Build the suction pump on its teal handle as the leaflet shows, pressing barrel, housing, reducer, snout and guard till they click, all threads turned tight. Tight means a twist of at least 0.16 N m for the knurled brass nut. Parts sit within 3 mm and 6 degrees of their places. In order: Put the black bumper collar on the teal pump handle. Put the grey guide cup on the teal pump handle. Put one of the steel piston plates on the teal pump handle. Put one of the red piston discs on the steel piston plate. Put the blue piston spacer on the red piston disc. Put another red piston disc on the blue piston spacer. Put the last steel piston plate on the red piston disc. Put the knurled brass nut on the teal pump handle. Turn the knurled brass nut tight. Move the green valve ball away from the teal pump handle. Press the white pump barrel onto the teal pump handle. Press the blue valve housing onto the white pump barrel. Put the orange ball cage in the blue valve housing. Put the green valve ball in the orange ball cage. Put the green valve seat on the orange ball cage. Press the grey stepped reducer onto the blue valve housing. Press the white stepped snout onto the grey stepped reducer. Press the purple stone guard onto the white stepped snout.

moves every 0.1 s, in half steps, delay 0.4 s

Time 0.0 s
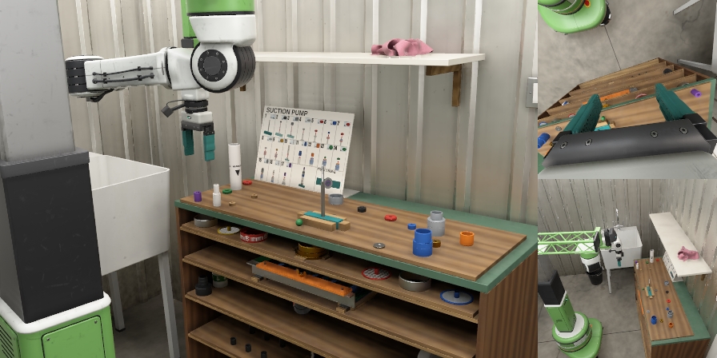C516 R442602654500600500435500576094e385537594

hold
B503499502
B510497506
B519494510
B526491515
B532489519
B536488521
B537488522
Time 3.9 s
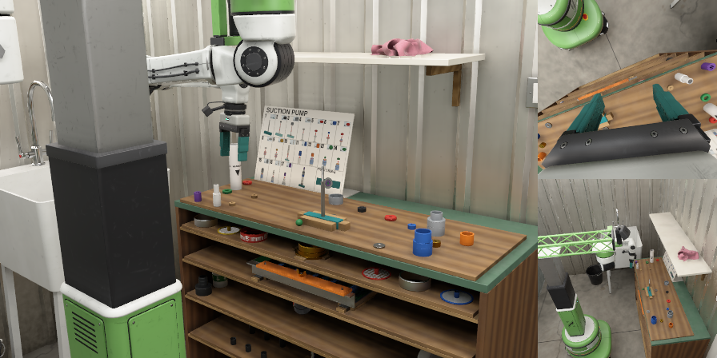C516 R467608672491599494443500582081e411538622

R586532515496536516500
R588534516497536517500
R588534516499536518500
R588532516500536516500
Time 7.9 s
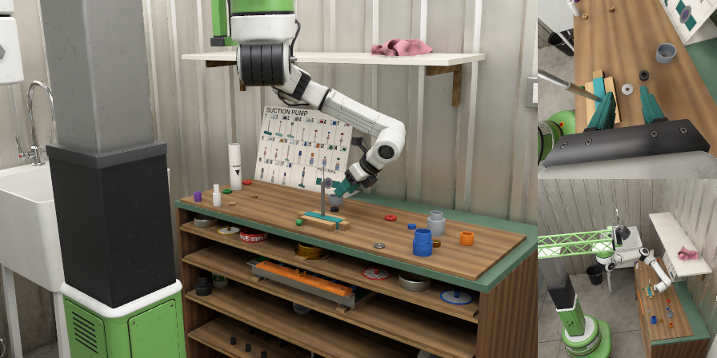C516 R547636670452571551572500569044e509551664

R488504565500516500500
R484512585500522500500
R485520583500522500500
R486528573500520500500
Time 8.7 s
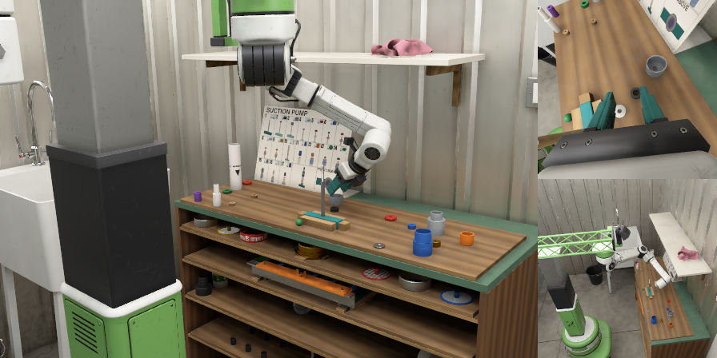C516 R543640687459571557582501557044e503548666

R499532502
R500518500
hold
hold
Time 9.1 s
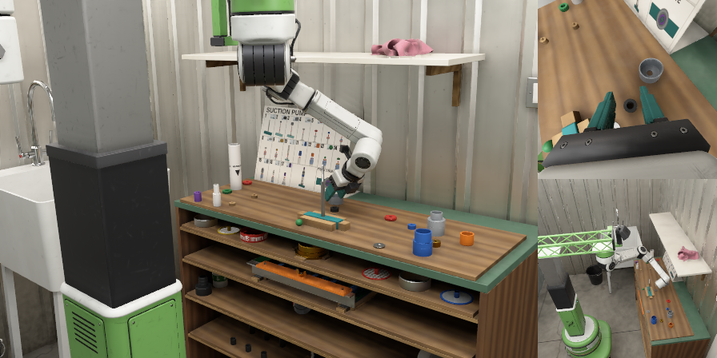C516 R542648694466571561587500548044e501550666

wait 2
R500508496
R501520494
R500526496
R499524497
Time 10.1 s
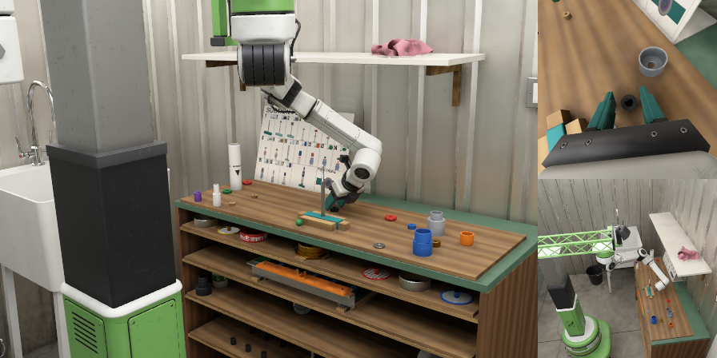C516 R542655694466571561588500548044e502555664

R500504500500500500460
R500504500500500500460
hold
R500504500500500500465
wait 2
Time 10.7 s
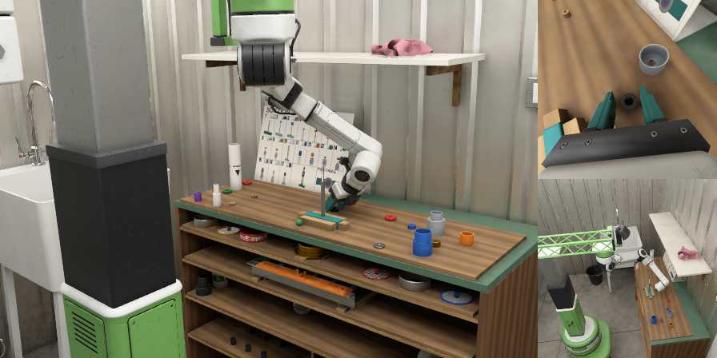C516 R542656694466571562588500548040e503557664

hold
Re492510498
Re472530493
Re454548488
Re450554483
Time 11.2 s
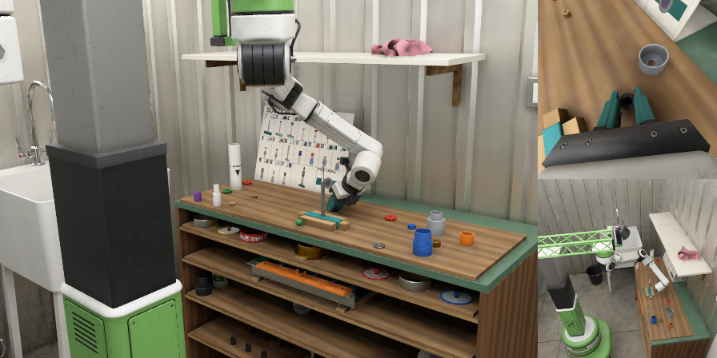C516 R542656694465570562587500549026e503557664

R498504499498500499500e453556478
Re450566471
R498504499e454566467
Re463560468
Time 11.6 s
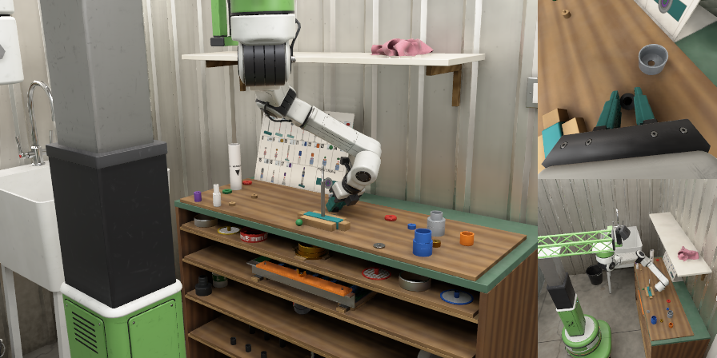C516 R543656694466570562588500548026e498562662

Re468560463
Re472558461
Re475558456
Re478558453
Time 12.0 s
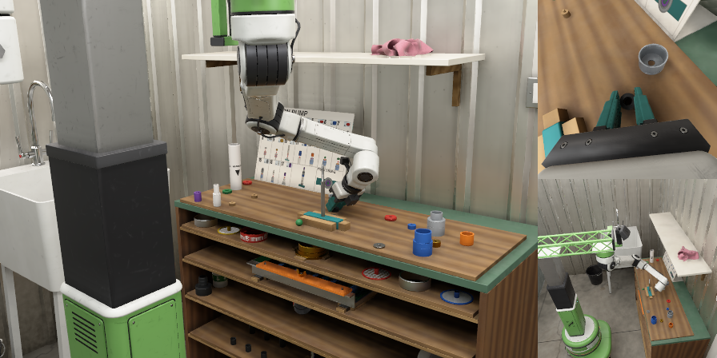C516 R543656694466571562588500548026e490573658

Re482558451
Re488556449
Re492554445
Re498552443
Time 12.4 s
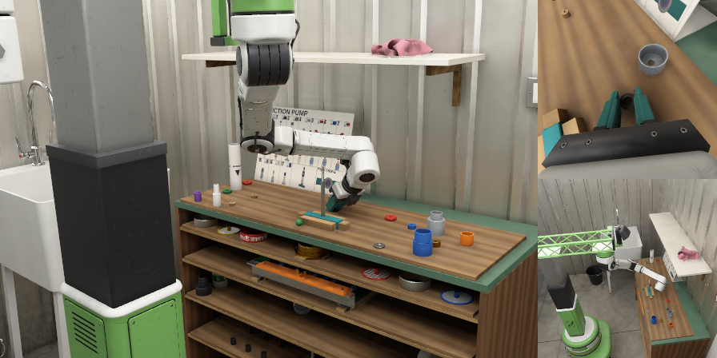C516 R543656694466571562588500548026e484585650

R499512495e502556439
R501500503500500500500
hold
hold
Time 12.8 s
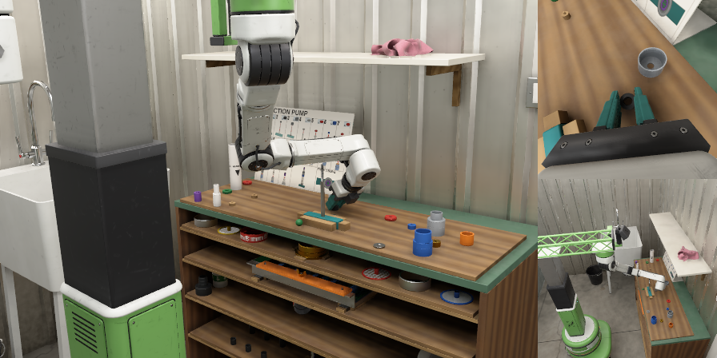C516 R542654695466571562587499549026e482595640

R498502496
hold
R500496500500500500500
R499488502
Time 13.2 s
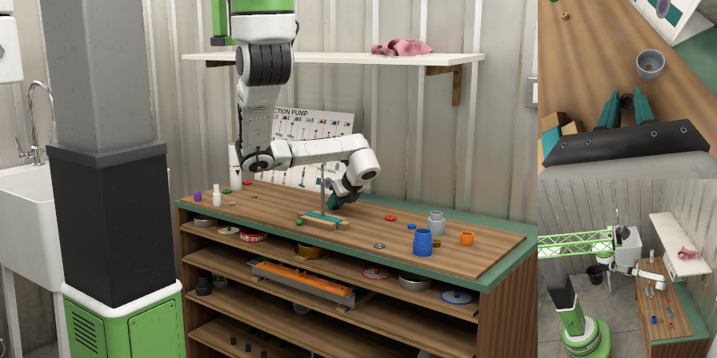C516 R543654695467571562588498548026e482596640

R499482502
R500482500
hold
hold
hold
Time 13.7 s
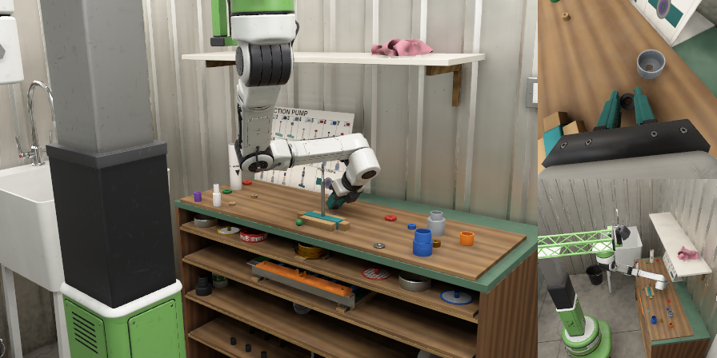C516 R543654695467571562588499548026e482596640

hold
R500480500499500502500
R498460499
R500446500499500502500
R500446500
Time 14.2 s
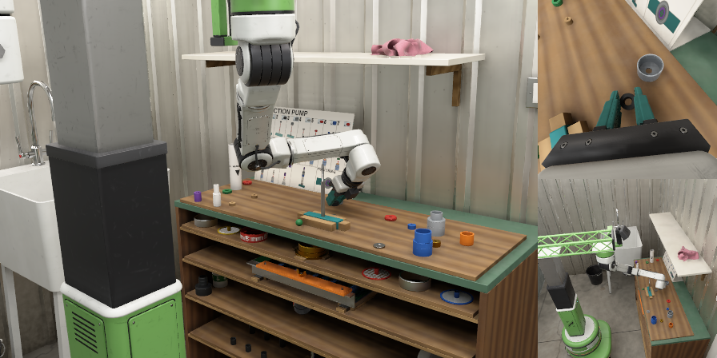C516 R543651695467571562587498548026e481595640

R500464500
hold
R500498500
hold
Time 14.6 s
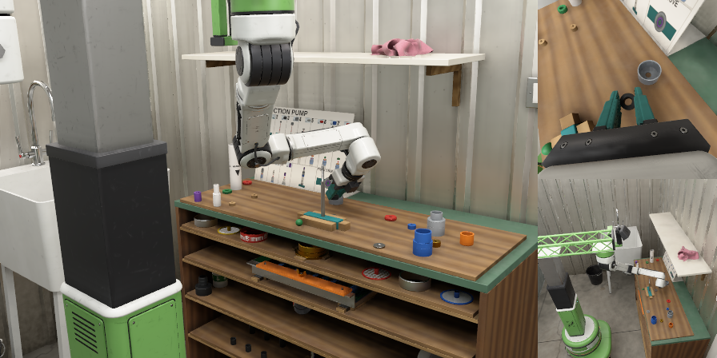C516 R543645695466571562588500548026e480593642

hold
R500474500500506500500
R501444498500514500500
R500416496500520500500
R500406491500524500500
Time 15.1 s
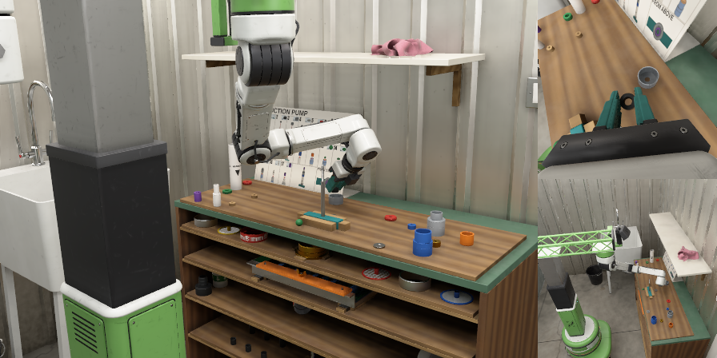C516 R543640695466571562588500548026e480591644

R497400482500524500500
R491402472499524502500
R487414454499526502500
R481430436500526500500
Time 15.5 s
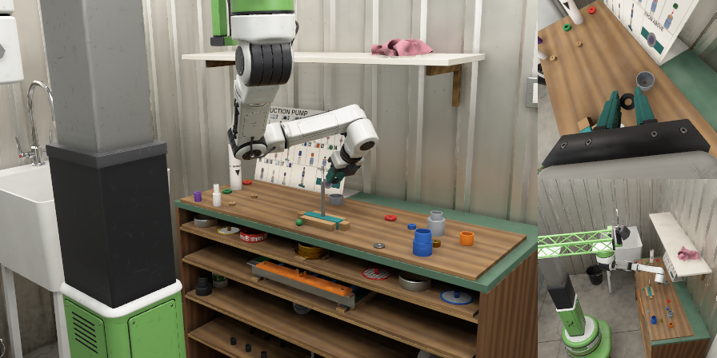C516 R543630695472571565591500541026e476587646

R476448424500524500500
R473462418500522500500e457470503
R475476419500520500500e460460509
R475488426499518502500e466460511
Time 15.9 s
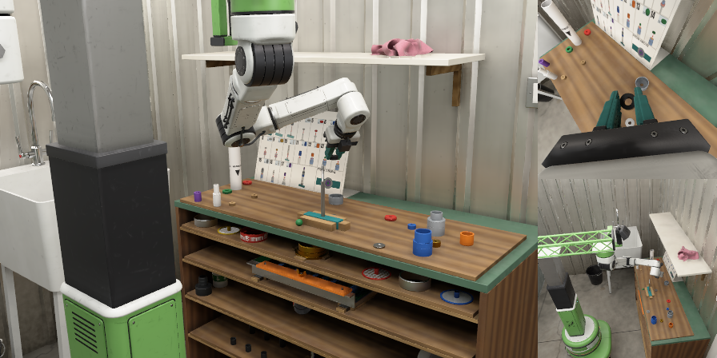C516 R542610689484571569597500523026e468579650

R483502442497516501500e476464509
R487512458498512499500e482464511
R493524475500508500500e490466513
R499528490e499470513
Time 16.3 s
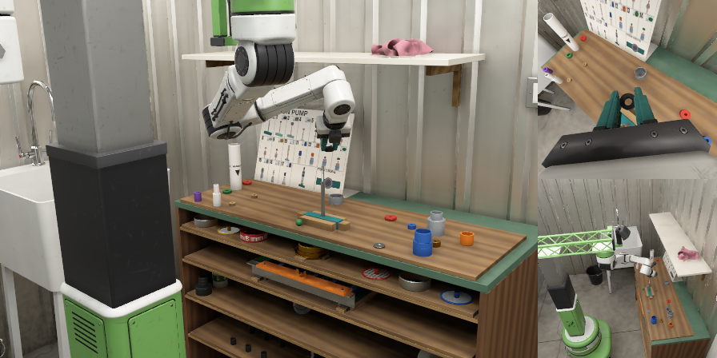C516 R537601672496570571600500506026e459573651

R501520498e501482510
hold
hold
hold
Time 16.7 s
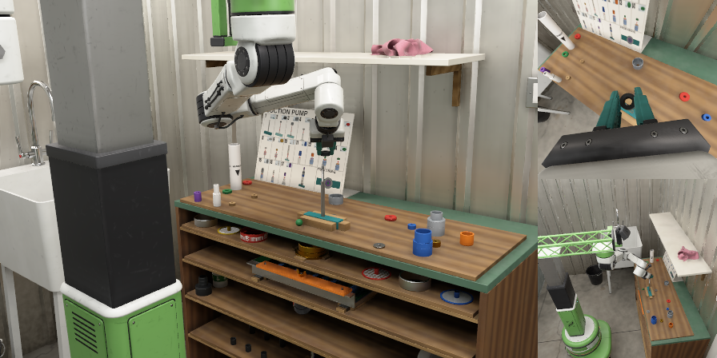C516 R534603663503571571600500496026e455566653

R497504498e498492503
R493510496e497486505
R495518497e499486506
R498526499e501490505
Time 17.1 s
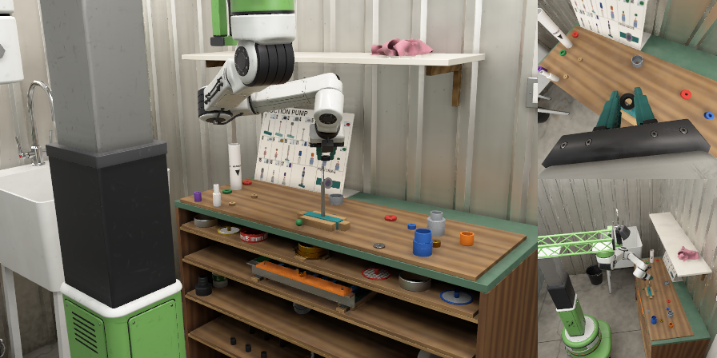C516 R534606663503571571600500496026e455563654

R498538499e502502501
R499550497
R500562500
R502576501
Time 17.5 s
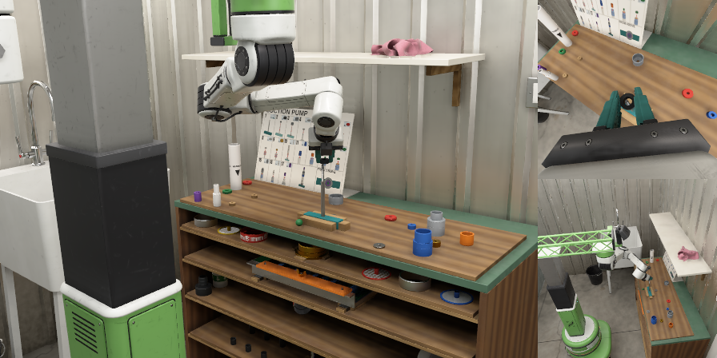C516 R533609662503571571600500496026e455561655

R500538504
hold
hold
hold
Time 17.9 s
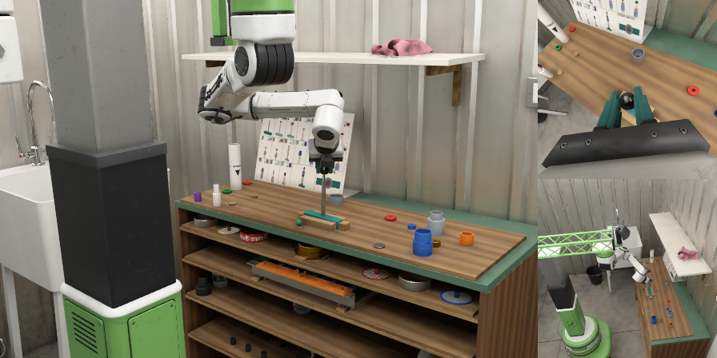C516 R533618662502570571600501496025e456563655

hold
hold
R501498498
hold
hold
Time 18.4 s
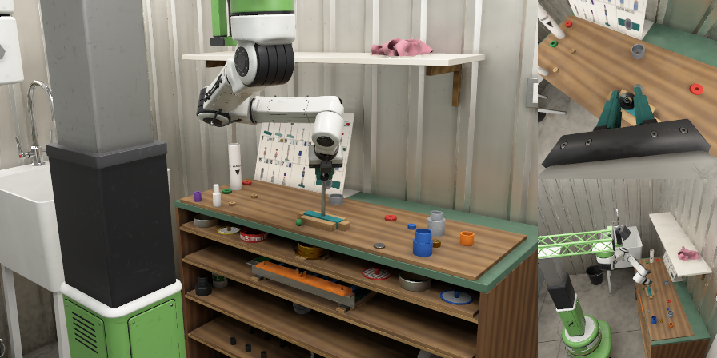C516 R533621662503571571600500496025e455565654

hold
R500500500
R499504502
R499512502
R500518500
R501512498
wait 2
R502498497
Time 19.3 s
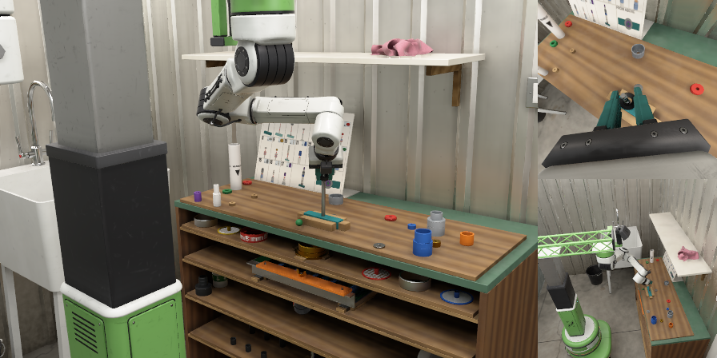C516 R533622663503571571600500496025e455565654

R502492497
hold
R502494501
hold
R500498500
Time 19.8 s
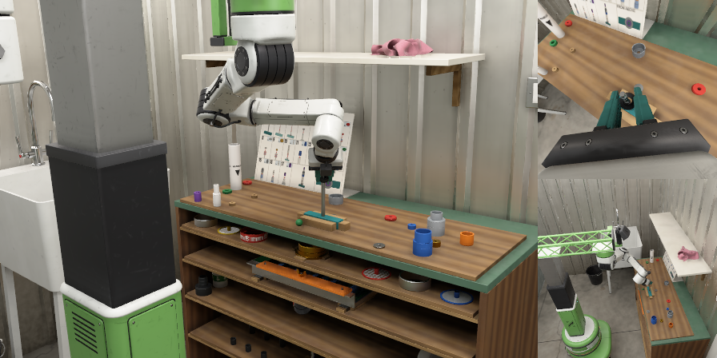C516 R532622663502571571600500496025e456565654

hold
hold
R500500500
R500504500
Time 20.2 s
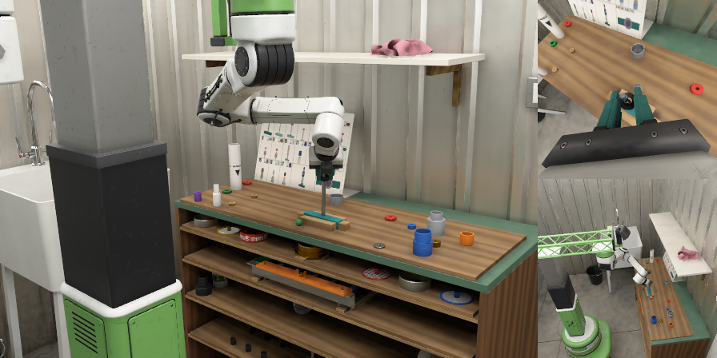C516 R533621663503571571600500496025e456565654

R500512500
R500512500
hold
R504506498
R504506498
hold
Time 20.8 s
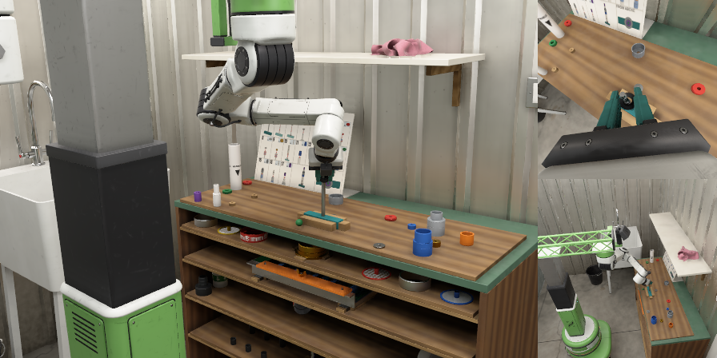C516 R532622663502570571600500496025e456565654

hold
R504498498
R504492498
R501492498
R500494500
hold
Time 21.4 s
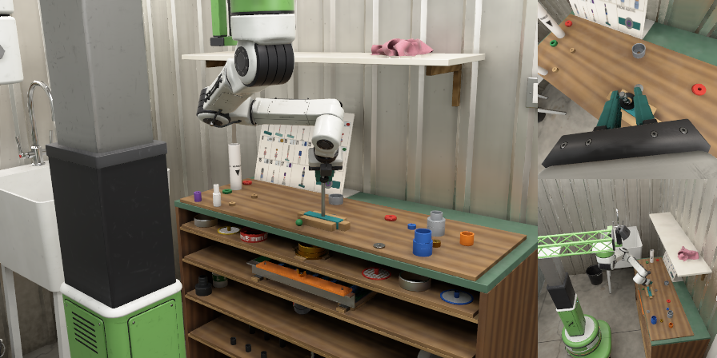C516 R532622663502570571600500497025e456565654

hold
hold
R502500497
R506502494
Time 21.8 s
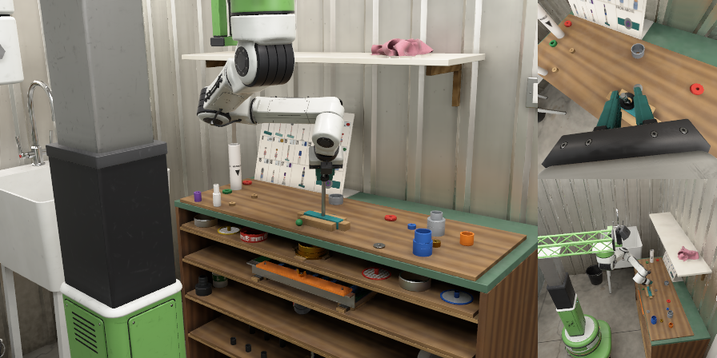C516 R533621663503571571600500496025e456564654

R506508494
R502514497
hold
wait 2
R504500498
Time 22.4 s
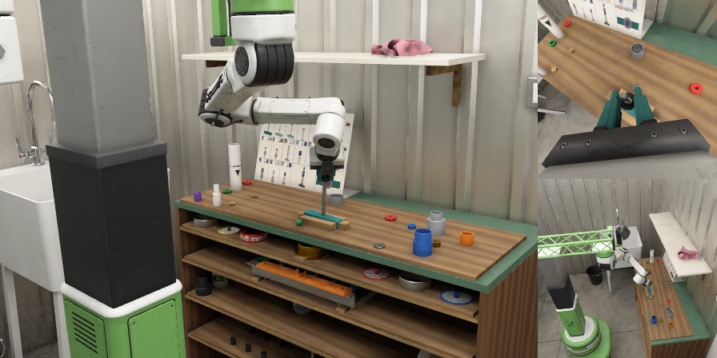C516 R533622662502571571600500496025e457565654

R504492498
Re497502498
R500494500
hold
hold
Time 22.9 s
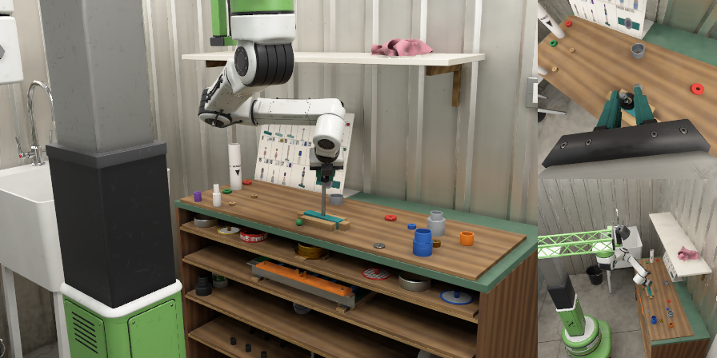C516 R533622662502570571600500496025e457565654

hold
hold
hold
R500500500
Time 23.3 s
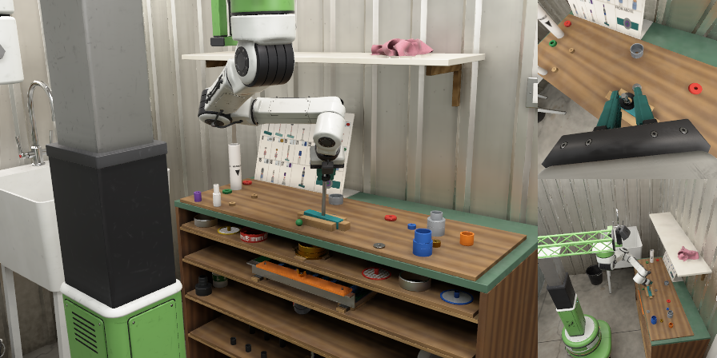C516 R533621662503571571600500496025e456565654

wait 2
R499500502
R499502502
R499510502
R500516500
hold
R504510498
hold
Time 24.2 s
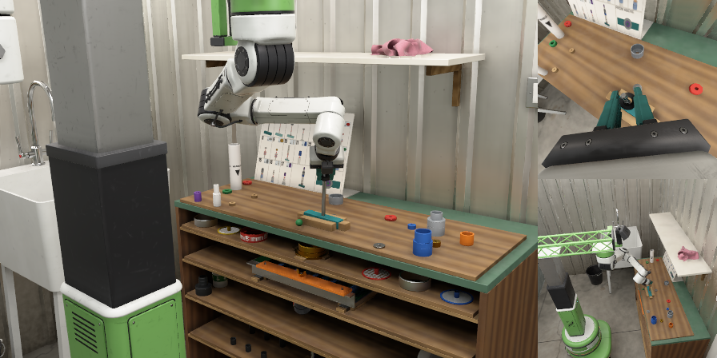C516 R533621662503571571600500496025e456565654

hold
R504500498
R504494498
R503492499
hold
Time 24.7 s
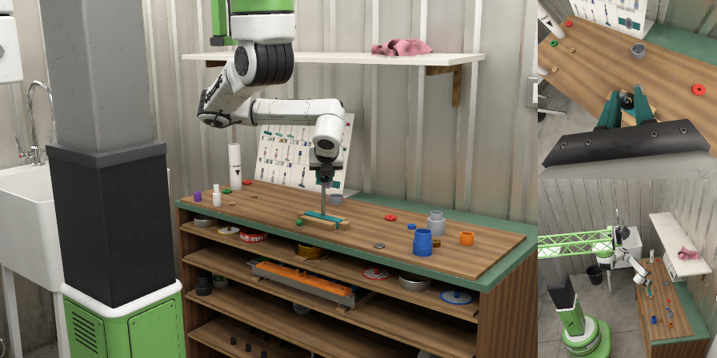C516 R533622663502570571600500497025e456566654

hold
hold
hold
R498502499
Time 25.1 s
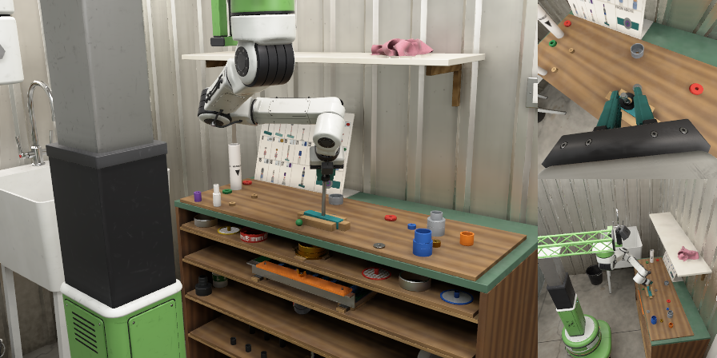C516 R533621662503571571600500496025e456565654

R498508499
R498514499
R501510498
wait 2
R504500498
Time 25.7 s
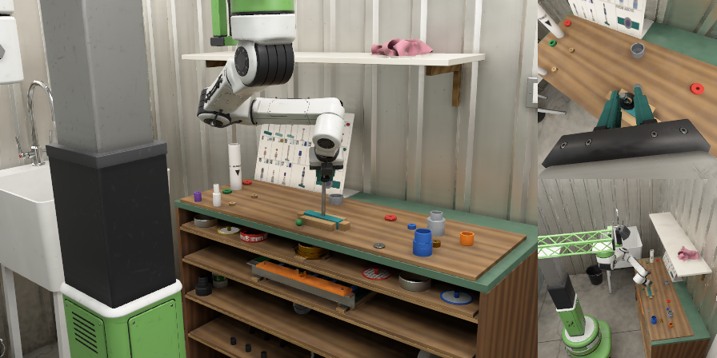C516 R533622663502570571600500496025e456565654

R504494498
R501492498
R500494500
hold
hold
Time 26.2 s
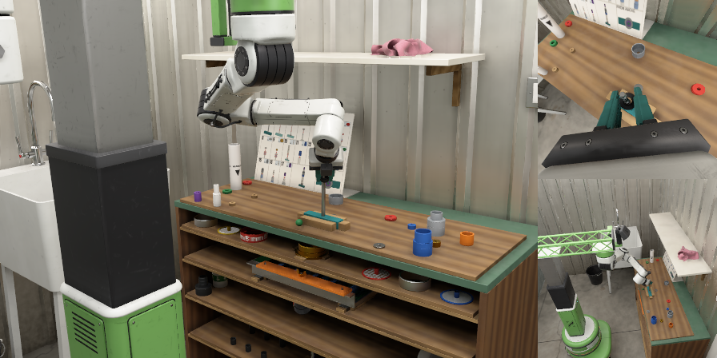C516 R533622662502570571600500496025e456565654

hold
R502502501
R502508501
R501514498
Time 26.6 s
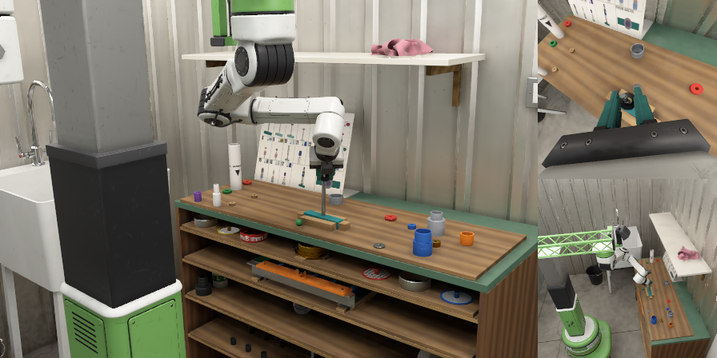C516 R533621662503571571600500496025e456565654

R501510498
hold
hold
R504500498
R504494498
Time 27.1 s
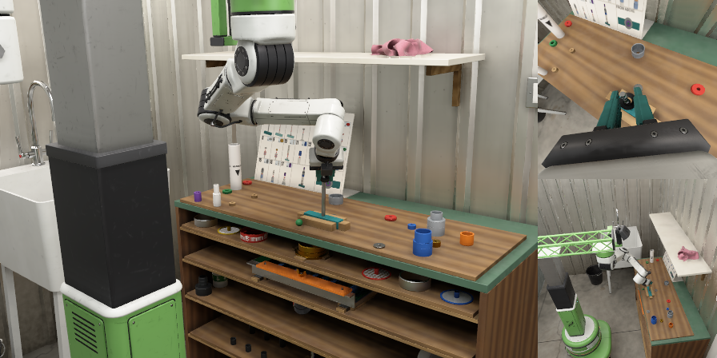C516 R533622663502570571600500497025e456565654

R503492499
hold
hold
hold
R499500502
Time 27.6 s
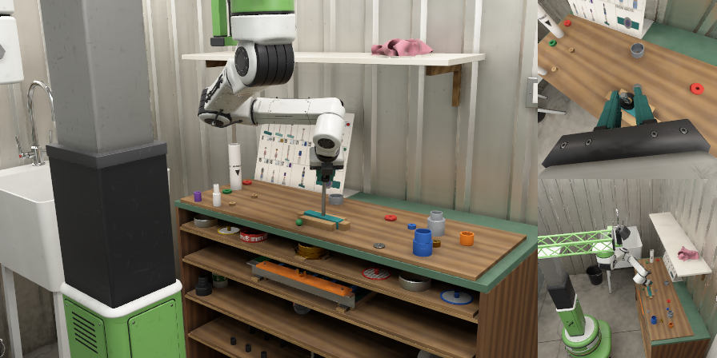C516 R533622662503571571600500496025e456565654

R498502503
R497508501
R498512499
R500510500
hold
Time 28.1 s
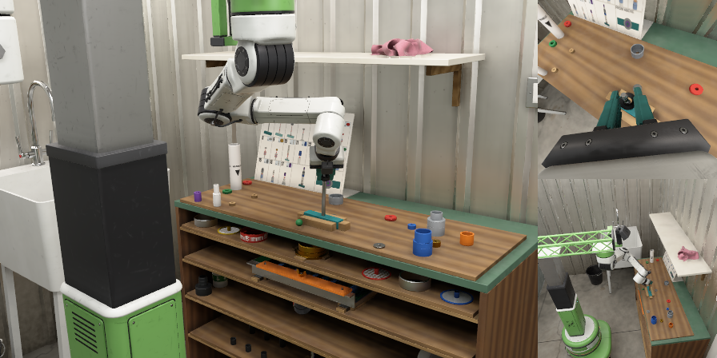C516 R533621663503571571600500496025e456565654

hold
R504506498
hold
R504502498
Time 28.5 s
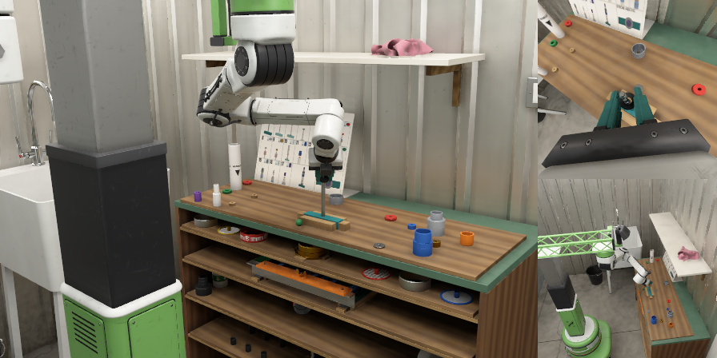C516 R532623663502570571600500497025e456565654

R504496498
R503492499
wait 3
R507500492
R511500488e513516498
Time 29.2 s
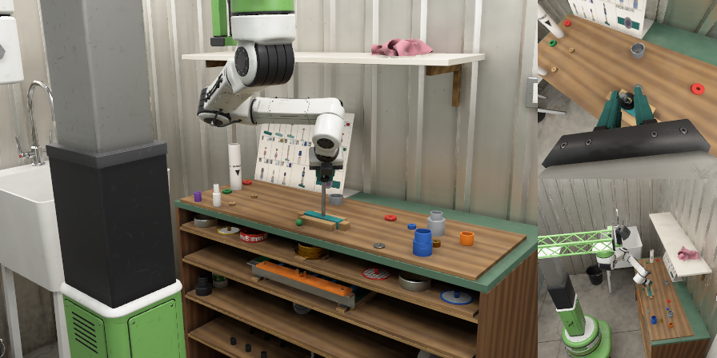C516 R533622663503571571600500496025e456565654

R510498490
R506498494
hold
hold
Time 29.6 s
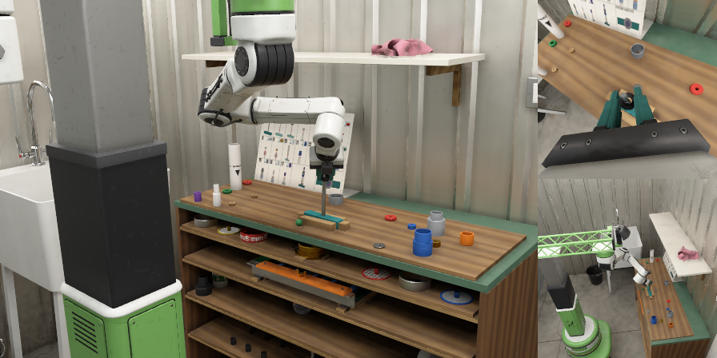C516 R534622662503571571600500496025e456565654

R504500493
R504502493
R506508494
R506514494
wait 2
R506502494
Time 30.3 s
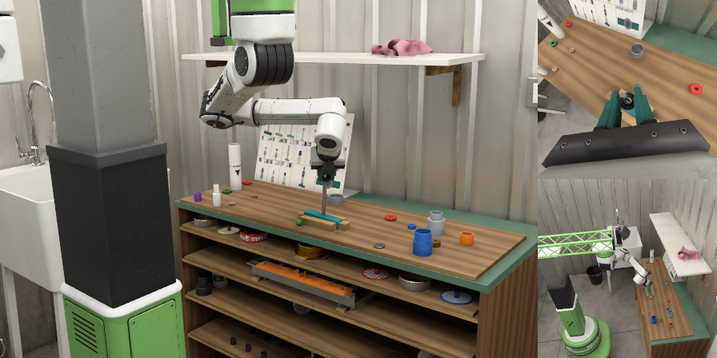C516 R534621662502570571600501497025e457566654

R506494494
R506492494
hold
hold
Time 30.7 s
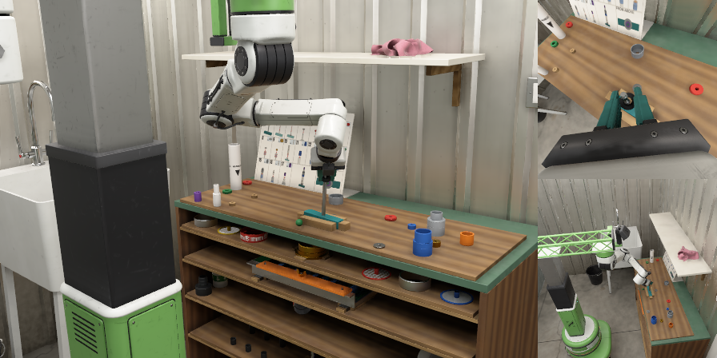C516 R534622662502570572600501497025e458566654

hold
R497498501
R490498506497502498500
R490500506487500499500
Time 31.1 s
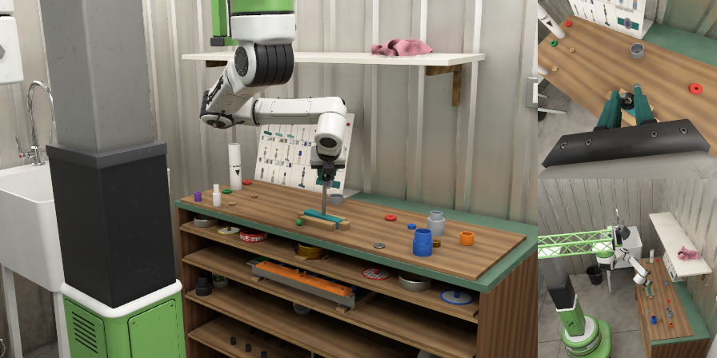C516 R534621662502571571600501497025e458566654

R495502504476500502500
R498502503469500501500
R498502503469500501500
R498502503469498501500
R498502503468498503500
